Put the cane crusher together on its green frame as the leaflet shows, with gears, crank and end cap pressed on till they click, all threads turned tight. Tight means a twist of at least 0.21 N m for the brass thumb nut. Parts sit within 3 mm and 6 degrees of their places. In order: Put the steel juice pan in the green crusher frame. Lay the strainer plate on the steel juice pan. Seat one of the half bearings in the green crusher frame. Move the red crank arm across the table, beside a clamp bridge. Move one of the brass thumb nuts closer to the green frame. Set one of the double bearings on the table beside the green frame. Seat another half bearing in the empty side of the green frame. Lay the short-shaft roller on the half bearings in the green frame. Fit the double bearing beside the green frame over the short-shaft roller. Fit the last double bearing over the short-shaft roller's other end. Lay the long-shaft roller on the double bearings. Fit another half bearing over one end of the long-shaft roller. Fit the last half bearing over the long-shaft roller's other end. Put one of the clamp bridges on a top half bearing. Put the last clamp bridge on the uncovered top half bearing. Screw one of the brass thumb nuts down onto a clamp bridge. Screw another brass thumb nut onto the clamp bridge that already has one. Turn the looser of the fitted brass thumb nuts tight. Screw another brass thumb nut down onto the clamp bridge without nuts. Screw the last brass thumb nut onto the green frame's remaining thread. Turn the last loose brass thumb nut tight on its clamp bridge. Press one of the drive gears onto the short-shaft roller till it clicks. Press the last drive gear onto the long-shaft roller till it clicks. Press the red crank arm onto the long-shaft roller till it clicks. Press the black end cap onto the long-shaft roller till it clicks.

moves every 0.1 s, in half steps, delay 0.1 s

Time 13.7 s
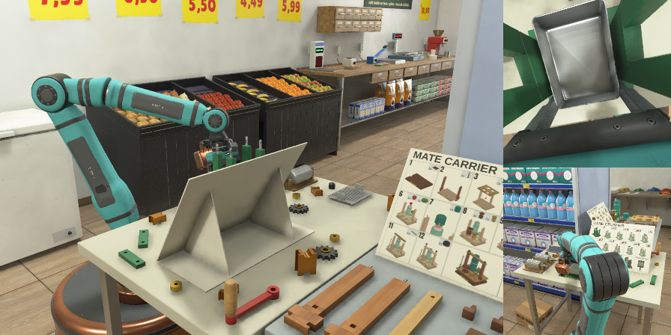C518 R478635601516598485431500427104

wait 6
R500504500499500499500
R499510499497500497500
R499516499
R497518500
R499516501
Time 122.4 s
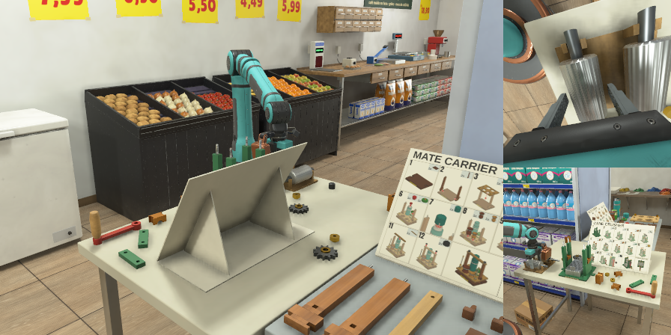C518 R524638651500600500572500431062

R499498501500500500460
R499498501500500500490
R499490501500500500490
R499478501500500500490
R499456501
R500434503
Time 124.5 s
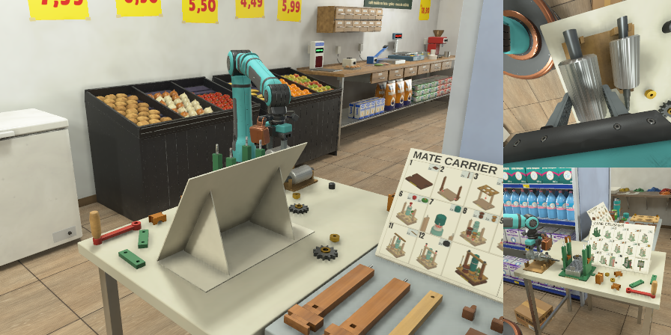C518 R522620647500600500572500431055

R462368437
R458370433
R454376425
R450384418
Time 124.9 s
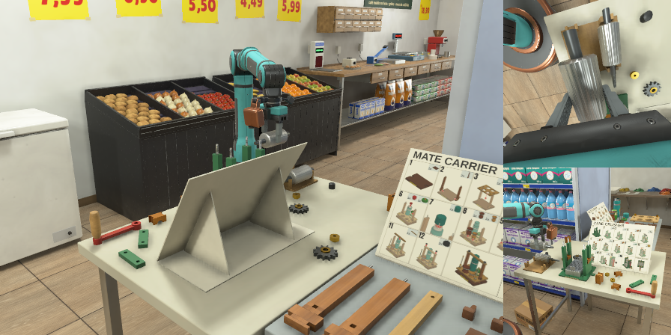C518 R516601638500600500572500431055

R443400408
R437416397
R431438389
R428456384
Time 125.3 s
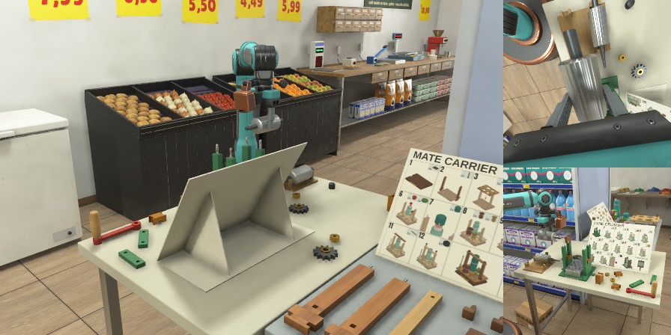C518 R508586624500600500572500431055

R426474380
R426486379
R428500384
R434514394
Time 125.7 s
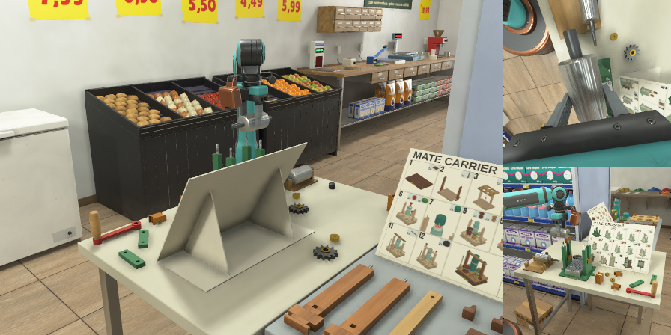C518 R497581605500600500572500431055

R448532417
R463548441
R480552467
R492546486
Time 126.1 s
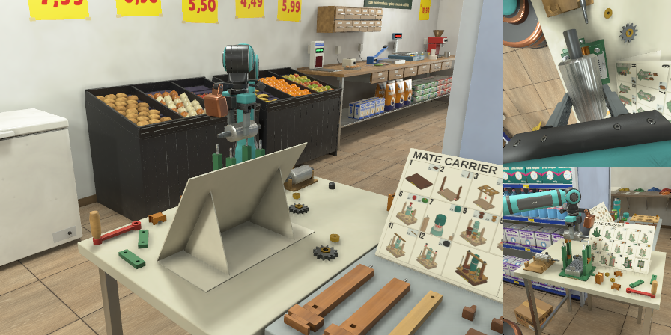C518 R488586590500600500572500431055

R499528496
hold
hold
R501492504
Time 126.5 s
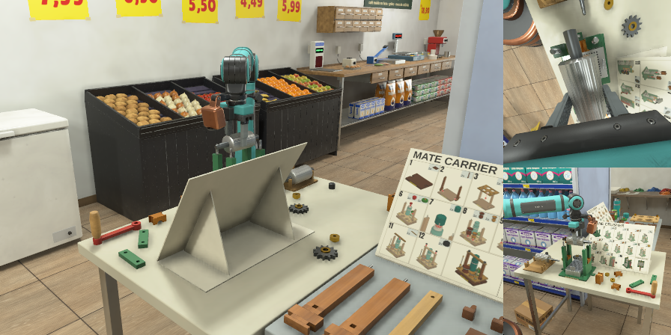C518 R486593588500600500572500431055

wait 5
R503490503
hold
hold
R501498504
R500512503
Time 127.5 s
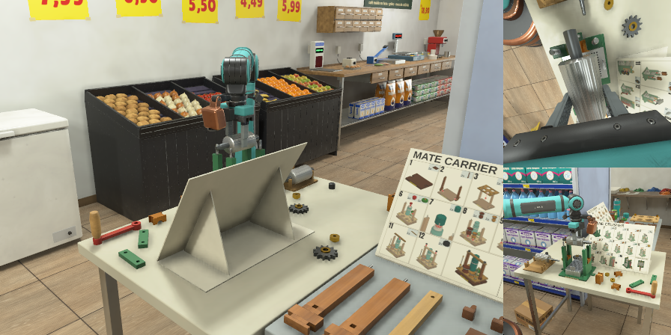C518 R487594588500600500572500431055

R500534503
R501552501
R501568504
R501574504
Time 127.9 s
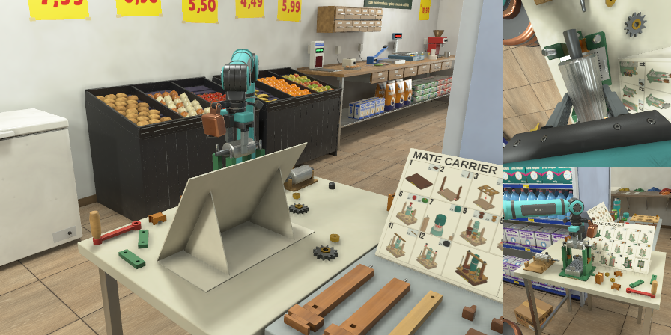C518 R487601588500600500572500431055

R501576504
R501574504
R500560503
R500544503
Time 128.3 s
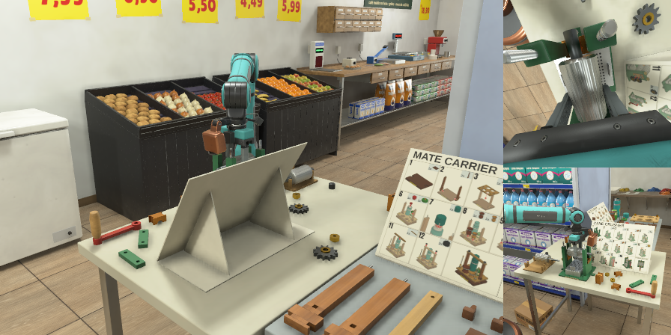C518 R487612588500600500572500431055

R501528504
R501518504
R501510504
R501504501
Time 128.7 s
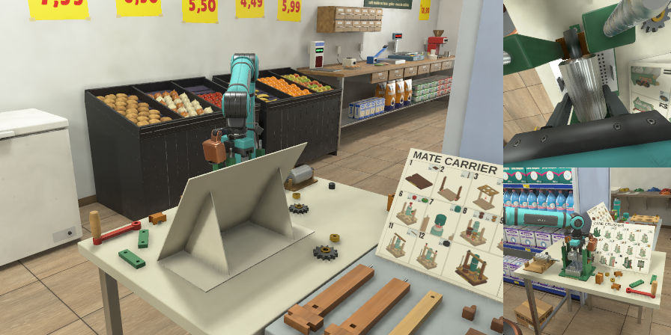C518 R487620588500600500572500431055

hold
hold
hold
R501502501499500501513
hold
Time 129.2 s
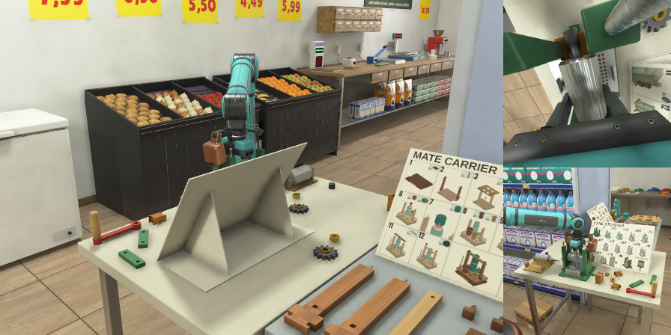C518 R487621588500600500572500431055

hold
hold
hold
hold
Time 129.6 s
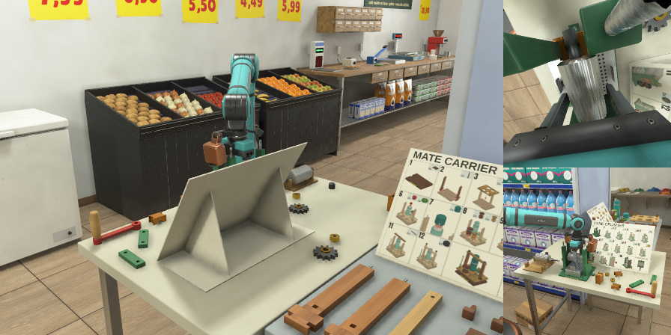C518 R487622588500600500572500431068

R500482503
R500466503
R500440503
R500422503
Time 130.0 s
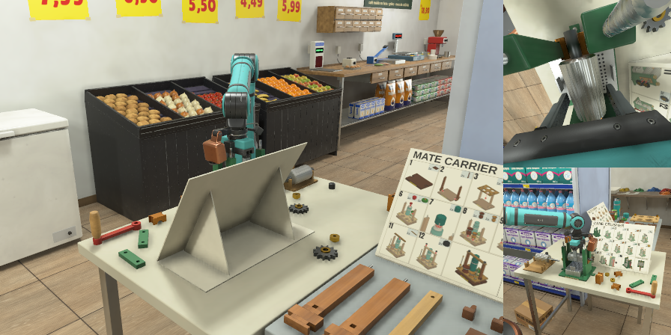C518 R487619588500600500572500431068

R500410506500496500500
R497408506500492500500
R486422511500480500500
R471444519501468501484
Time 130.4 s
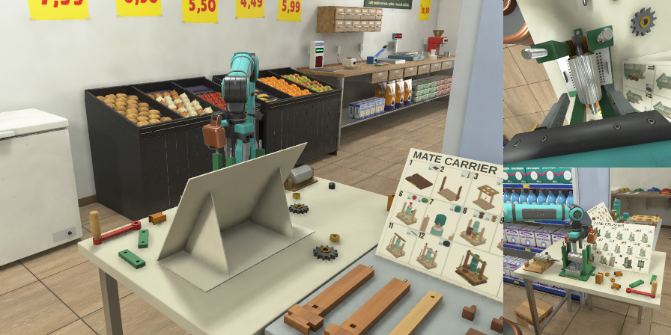C518 R486606589500600499574500433068

R446474532501454501500
R421498546500440500500
R397516549500430500500
R379522544500422500500
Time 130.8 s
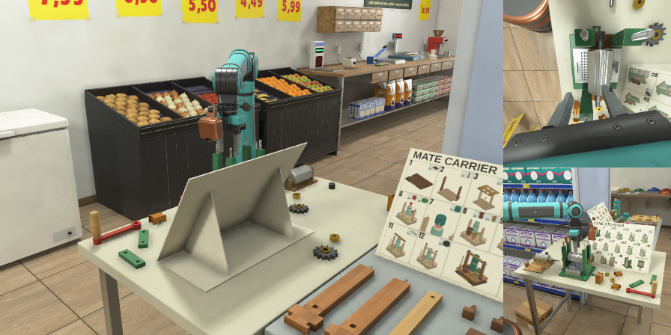C518 R478602593500600500588500453052

R373522522500420500500
R372520498501420502500
R387520471500424502500
R407526448500428502500
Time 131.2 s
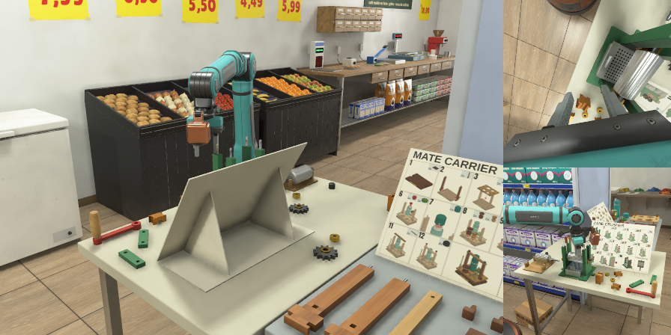C518 R458606596500600500600500494052

R435542429500428500500
R461558414500426500500
R483572405500422500500
R497578403499424502500
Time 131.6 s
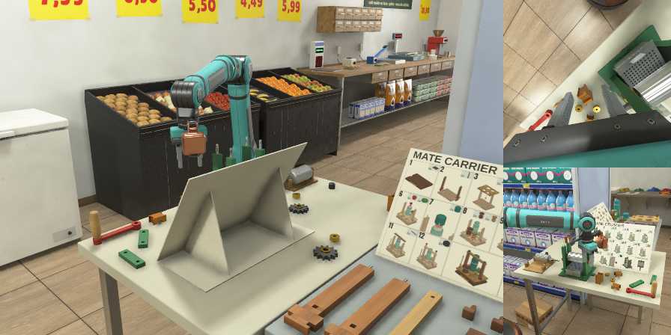C518 R448611587500600500596500528052

R504568420499436502500
R506550442499454502500
R505528467500472500500
hold
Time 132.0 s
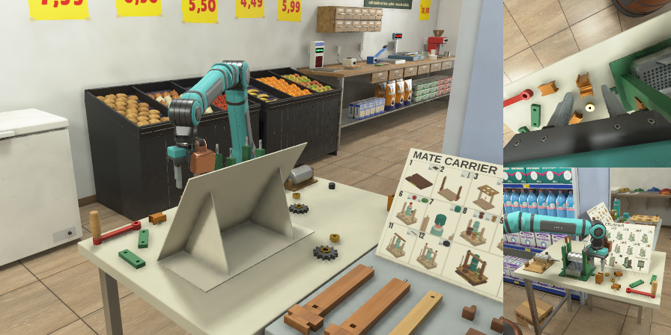C518 R448623572499600500579500562052

hold
hold
hold
R500506500
R500518500
